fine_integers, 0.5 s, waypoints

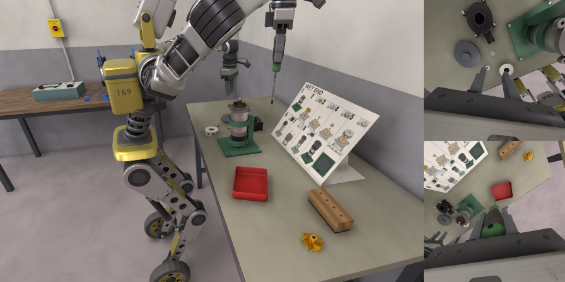R 374 -314 449, -1 0 -100, -50 -87 1, 32. L 411 125 215, 1 0 -100, -73 -68 0, 36. Base. Camera -27 -910 565, 27 83 -49, 95 -32 -2
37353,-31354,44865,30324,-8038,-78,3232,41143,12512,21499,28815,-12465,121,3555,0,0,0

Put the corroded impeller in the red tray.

37312,-31429,44843,30343,-7993,-64,2266,40141,3347,29499,28801,-12459,54,3555,34,-7,-9
